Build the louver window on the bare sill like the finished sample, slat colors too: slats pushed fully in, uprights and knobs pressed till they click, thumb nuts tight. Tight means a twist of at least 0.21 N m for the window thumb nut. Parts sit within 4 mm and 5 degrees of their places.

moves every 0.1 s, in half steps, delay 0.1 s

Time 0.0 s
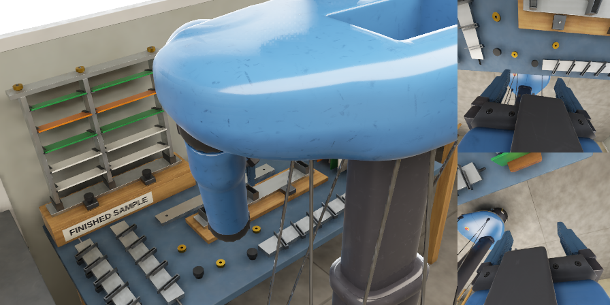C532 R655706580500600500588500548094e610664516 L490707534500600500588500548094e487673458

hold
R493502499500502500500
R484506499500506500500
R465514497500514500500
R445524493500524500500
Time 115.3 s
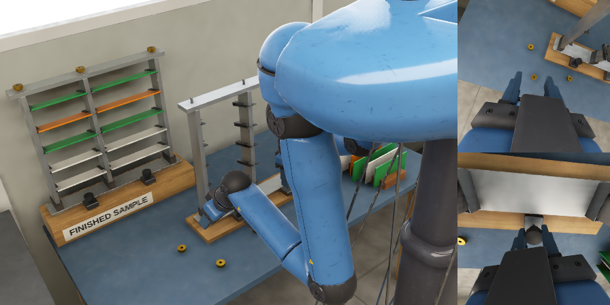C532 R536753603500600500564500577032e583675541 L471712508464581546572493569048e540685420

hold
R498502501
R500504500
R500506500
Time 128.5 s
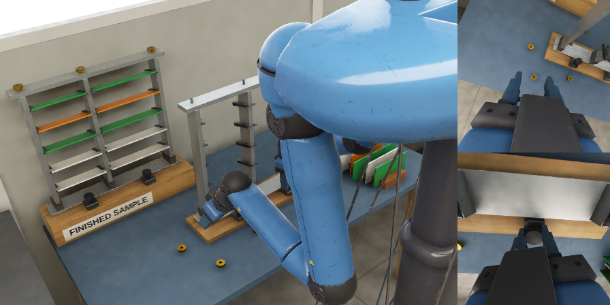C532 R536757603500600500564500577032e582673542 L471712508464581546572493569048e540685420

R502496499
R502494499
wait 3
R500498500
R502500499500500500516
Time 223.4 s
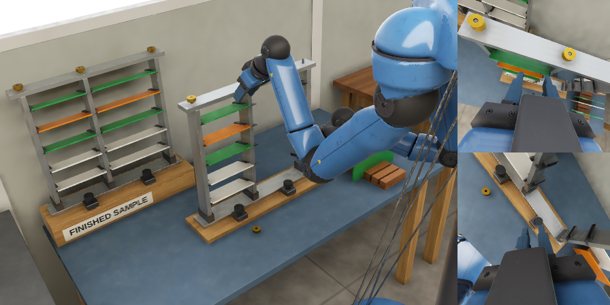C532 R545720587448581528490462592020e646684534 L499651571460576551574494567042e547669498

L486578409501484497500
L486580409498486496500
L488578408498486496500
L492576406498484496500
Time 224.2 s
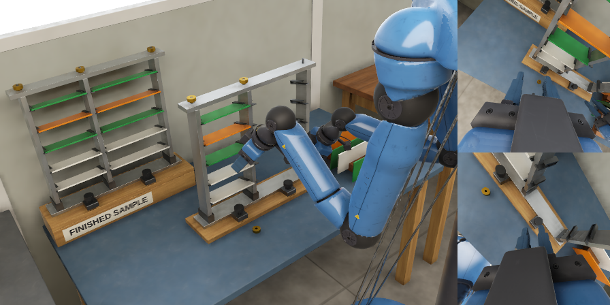C532 R545720587448581528490462592020e646684534 L494684529452578541556491582042e566687459

L505568402496484497500
L505570402499484498500
L505572402499482498500
L503572403497482499500
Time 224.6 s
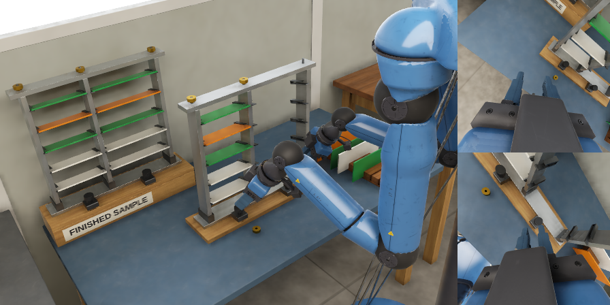C532 R545720587448581528490462592020e646684534 L495698510450580534546491588042e582688444

L502566410497482499500
L504558422497484499500
L504546440497486499500
L503530461497490499500
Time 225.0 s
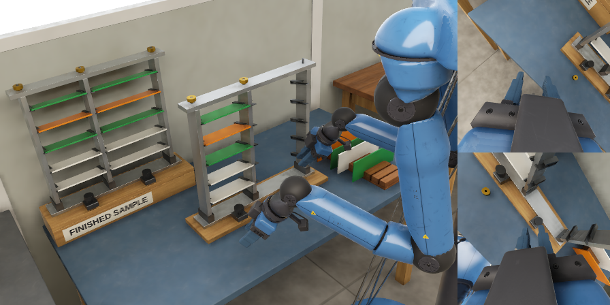C532 R545720587448581528490462592020e646684534 L496713489447580527534491594042e598685439

L502516477
L500508491498498501500
L499502498
hold
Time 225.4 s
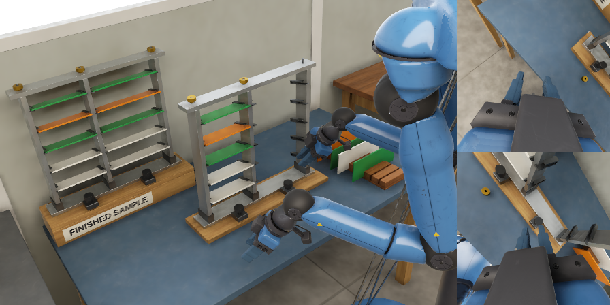C532 R545720587448581528490462592020e646684534 L496720481446581522528493596042e602684439

hold
B499499500
B497494500
B493486500
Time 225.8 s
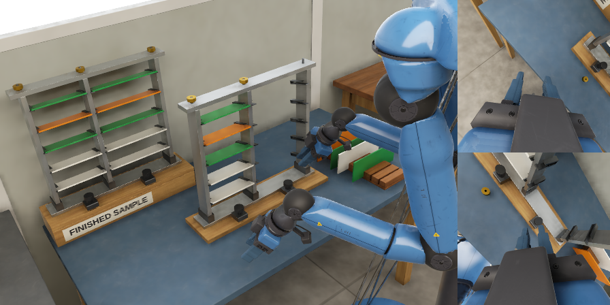C532 R545720587448581528490462592020e646684534 L497720481446581522528493596042e602684439

B488479500
B484472500
B481466500
B479463500
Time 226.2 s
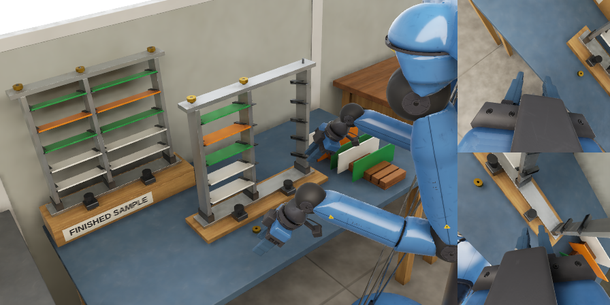C532 R555720594448581528490462592020e654684540 L506720488446581522528493596042e610684444

B478461500
B478460500
B479461500
B480464500
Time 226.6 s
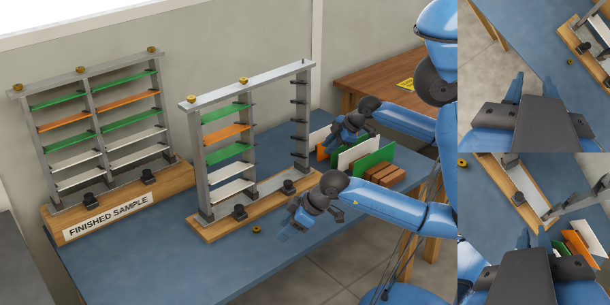C532 R571720606448581528490462592020e670684551 L523719500445581522528493596042e626684456

B482468500
L499500498 B485473500
B489480500
B493487500
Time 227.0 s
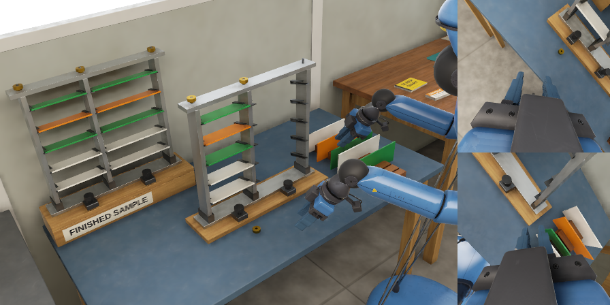C532 R584720615447580528491462592020e684684561 L536719509445581522528493596042e639684466

hold
hold
hold
hold
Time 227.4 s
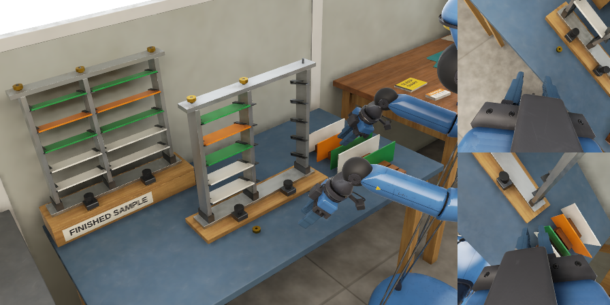C532 R586720617448580528490462592020e687684563 L537719511445581522528493596042e642684468

hold
hold
R507502510500498496500
R516508519498496492500
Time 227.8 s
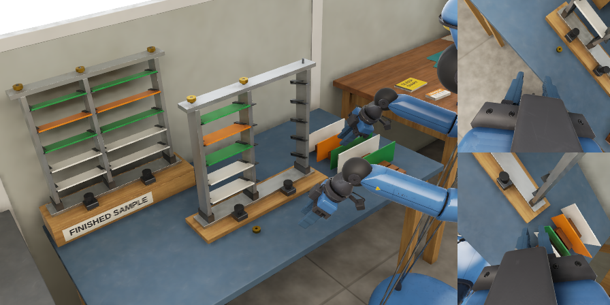C532 R586720617448581528490462592020e687684563 L537719511445581522528493596042e642684468

R529514532497492484500
R544520550494486474504
R559526569493482468500
R572530583491480464500
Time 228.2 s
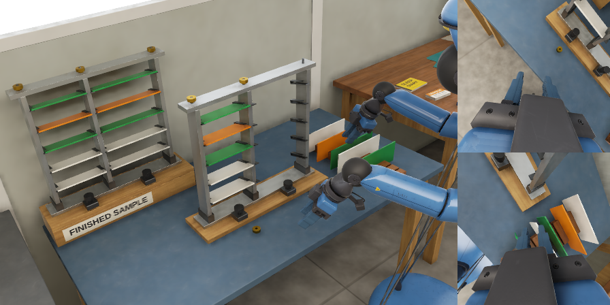C532 R594724626459589521477468592020e680685562 L537719510445581522528493596042e642684468

R579528588490478461500
R580526586488476461500
R577526580489476463500
R572524574488478466500
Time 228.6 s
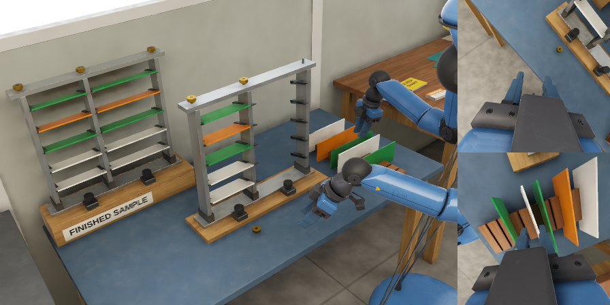C532 R611730645482598508454485588024e665688572 L537719511445581522528493596042e642684468

R557524557490484471500
R539528539495488480500
R519536520497492488500
R505538506
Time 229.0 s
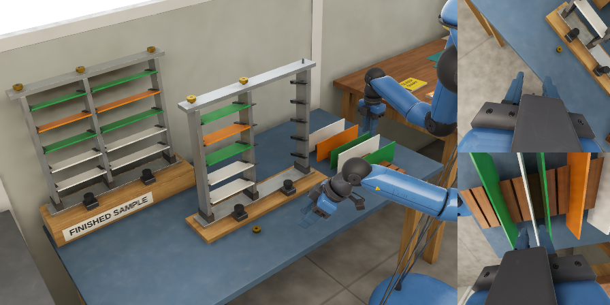C532 R621735655498600500443499582024e658688584 L537719511445581522528493596042e642684468

R502528499
R499514498
hold
R500500500
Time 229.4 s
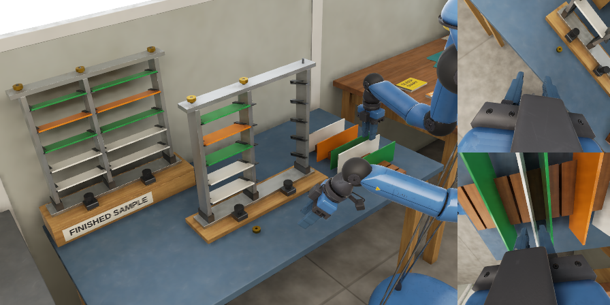C532 R622742656500600499442501582024e657688585 L537719511445581522528493596042e642684468

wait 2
R500506500
R499514498
R499522498
R497526499503500501500
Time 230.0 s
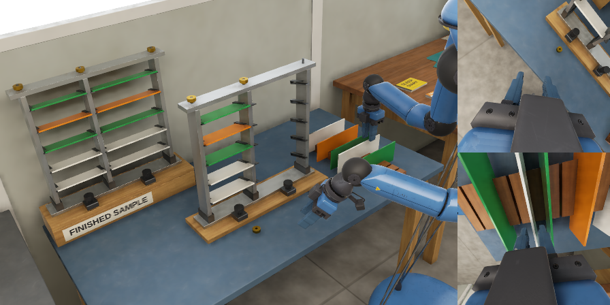C532 R622743656500600499442501582024e657688584 L537719511445581522528493596042e642684468

R498524501
R500520500
R500510500
R500504500
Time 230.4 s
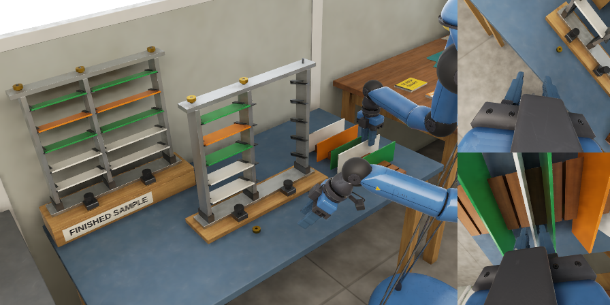C532 R622748656500600500442500582024e658688584 L537719511445581522528493596042e642684468

hold
R500500500500500500476
hold
hold
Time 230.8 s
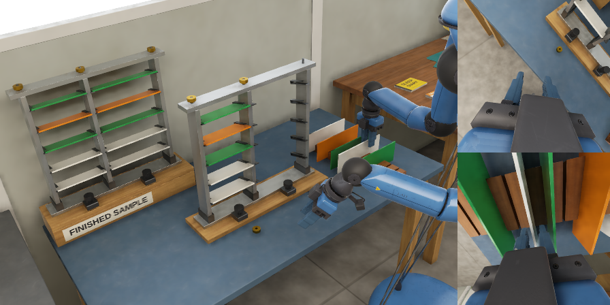C532 R622749656500600500442499582024e658688584 L537719511445581522528493596042e642684468

hold
hold
hold
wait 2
R500488500
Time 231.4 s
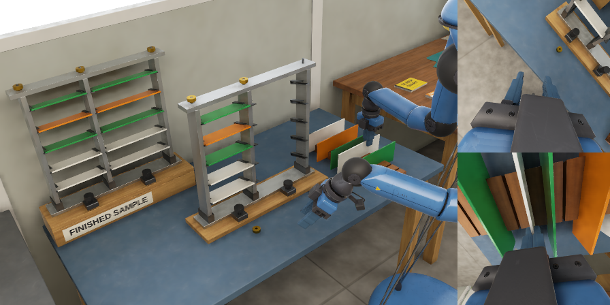C532 R622749656500600500442500582004e658688584 L537719511445581522528493596042e642684468

R500476500
R500460500
R499448498
R488452490505502502500
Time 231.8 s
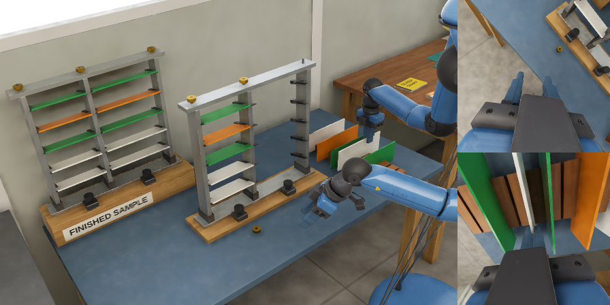C532 R622744656500600501442500582004e658688584 L537719511445581522528493596042e642684468

R476466478513504505500
R459478462524504508500
R442486446530504512500
R432488433534502515500
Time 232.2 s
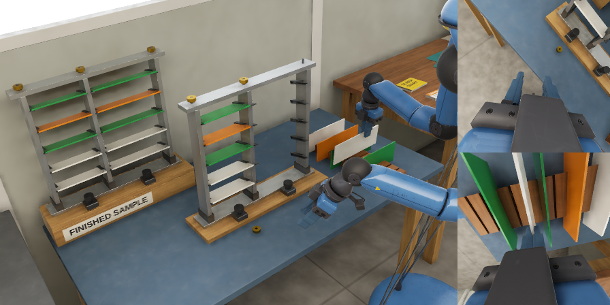C532 R618737652498600508444492582004e661688577 L537719511445581522528493596042e642684468

R426490427535498516500
R425492428533496517500
R425494428529496519500
R425494428529496523500
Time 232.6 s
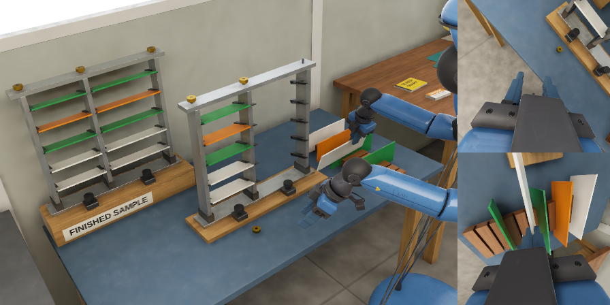C532 R600734636487592537447462576004e673687568 L537719510445581522528493596042e642684468

R425494430529496528500
R425492428531494532500
R421492425534490532500
R418496424536488533500
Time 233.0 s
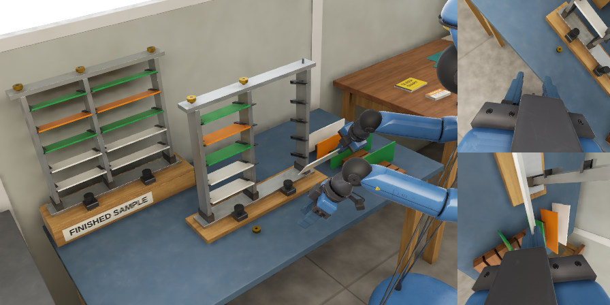C532 R586733622472579555454439564004e681686573 L537719511445581522528493596042e642684468

R418500424537488535500
R421502430537490535500
R431504440536492532500
R444504458527494527500
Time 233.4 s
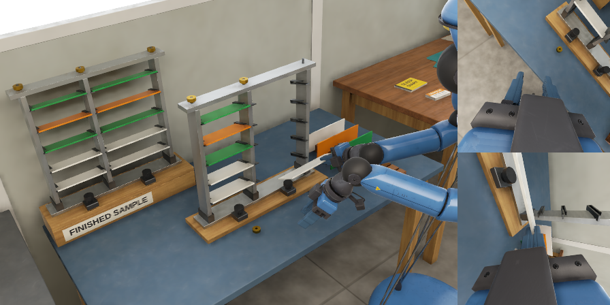C532 R568732605450550571469413540004e673688579 L537719511445581522528493596042e642684468

R455504477517496521500
R466506503510498511500
R475508521
R486506520
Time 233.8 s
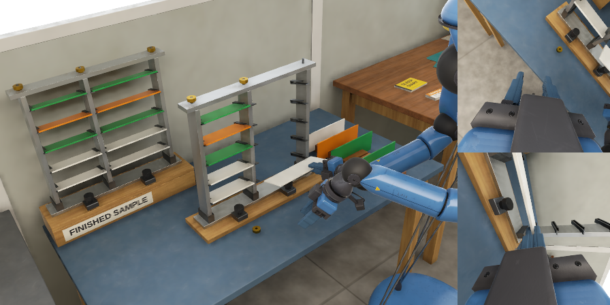C532 R556733598440526576485403522004e661688577 L537719511445581522528493596042e642684468

R495504509
R499500503
R500498500499500503500
hold
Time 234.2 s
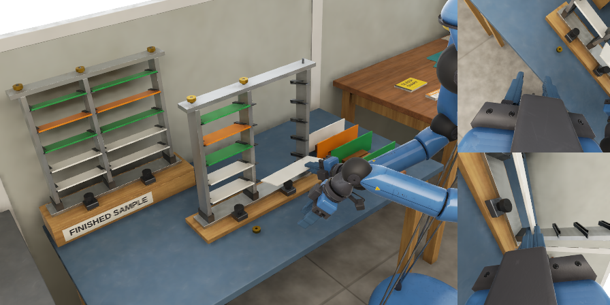C532 R553734601440526576485403521004e660688576 L537719511445581522528493596042e642684468

hold
R498500501
R495502503
R493504508
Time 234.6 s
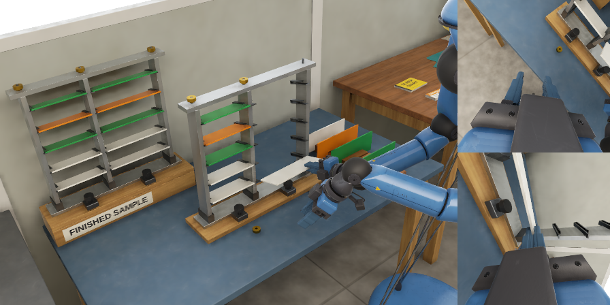C532 R553734601440525576486403521004e660688576 L537719511445581522528493596042e642684468

R492504511
R491502509
R494502510
R497504513
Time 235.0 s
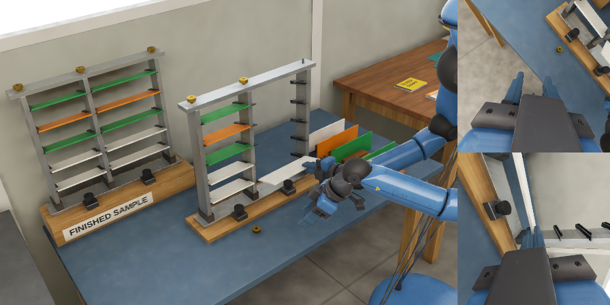C532 R551735603440525576486403521004e658688576 L537719511445581522528493596042e642684468

R497504513
R495504512
R491506513500502500500
R484508517502504499500
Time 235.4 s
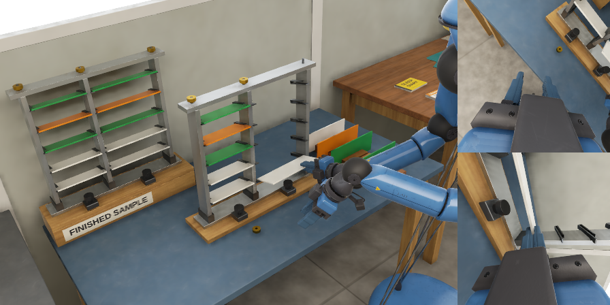C532 R550737606440525576486403521004e657688576 L537719511445581522528493596042e642684468

R479508521502506499500
R478508524502506499500
R477508527502504499500
R479508526500504500500
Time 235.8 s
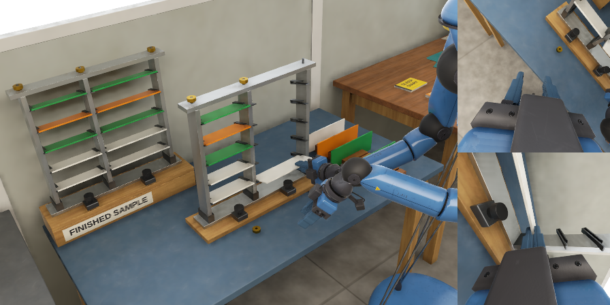C532 R546739611443525578486403520004e650688575 L537719511445581522528493596042e642684468

R481508525
R484506521
R488504517
R493504512
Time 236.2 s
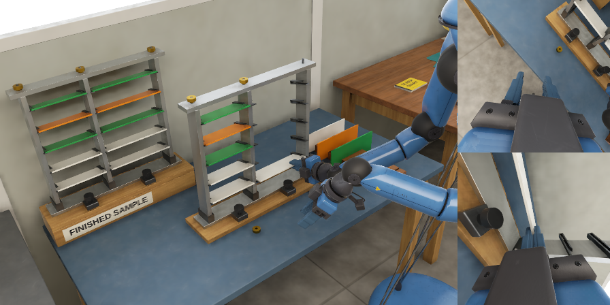C532 R541741617444525579486403521004e644687575 L537719511445581522528493596042e642684468

R493502508
R495502504
R498500505
hold
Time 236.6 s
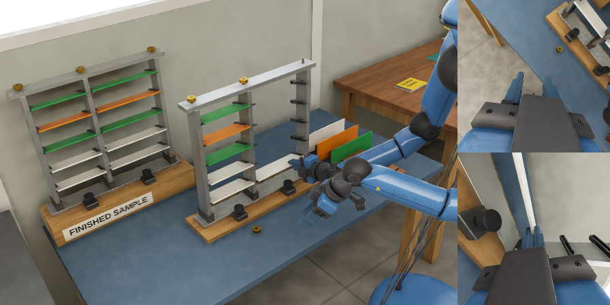C532 R540741618444525579486403520004e642686576 L537719510445581522528493596042e642684468

hold
R498500501
hold
hold
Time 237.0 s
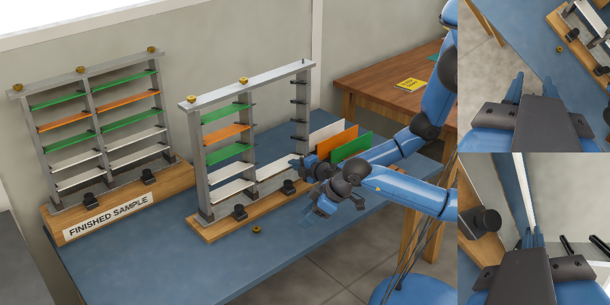C532 R540741618444525579486403520004e642686576 L537719511445581522528493596042e642684468

R499500503
R500500500
hold
hold
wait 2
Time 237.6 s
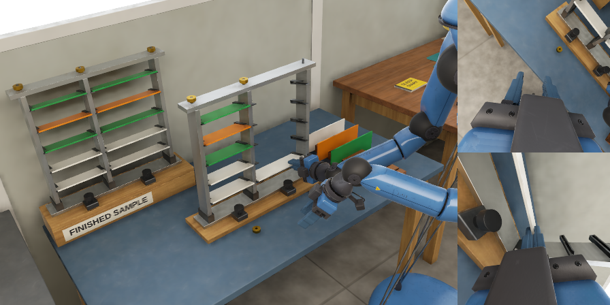C532 R540741618444525579486403520004e642686576 L537719511445581522528493596042e642684468

hold
hold
hold
hold
R500500500500500500516
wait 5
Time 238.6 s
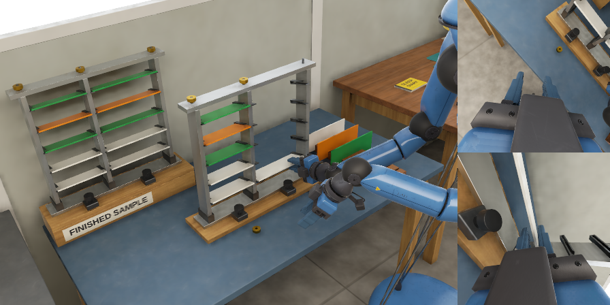C532 R540741618444525579486403520020e642686576 L537719511445581522528493596042e642684468

R503498496
R507496492
R514494482
R523490469
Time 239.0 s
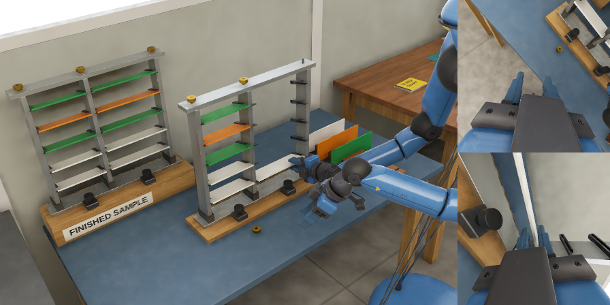C532 R541741617444525579486403521020e643687575 L537719511445581522528493596042e642684468

R534488470496500497500
R545492487492500493500
R561494510486502489500
R577494534478504482500
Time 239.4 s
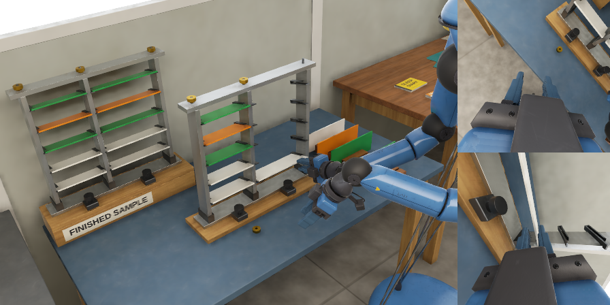C532 R550739612445531578482405525020e652688575 L537719511445581522528493596042e642684468

R581494556472504476504
R574492573469506473500
R562492585469510473500
R549494596471510472500
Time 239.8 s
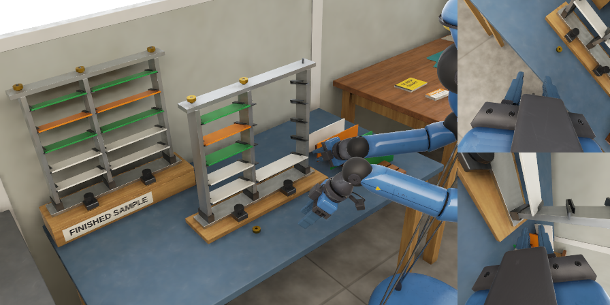C532 R567737626456557570467418546024e669688576 L537719511445581522528493596042e642684468

R539498603471510472500
R534498606470510475500
R532496607469508477500
R533494604468504480500
